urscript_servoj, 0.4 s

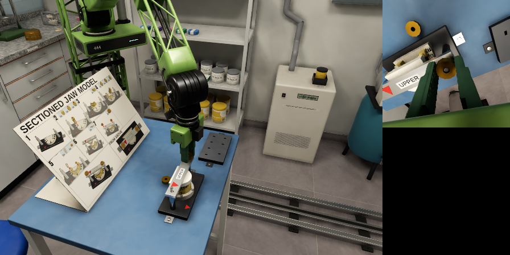R joints 7 63 69 0 47 150, 1061 -120 946, 0 0 -100, -39 92 0, 26. Torso joints 816. Base. Camera 1589 -490 1513, -66 48 -57, 59 81 -1
servoj([0.1198, 1.1045, 1.2092, 0.0004, 0.8269, 2.6224])
rq_move(192)
set_torso([0.816])
set_base([0.000, 0.000, 0.0000])

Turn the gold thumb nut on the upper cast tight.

servoj([0.1190, 1.1037, 1.2069, 0.0003, 0.8302, 2.9009])
rq_move(167)
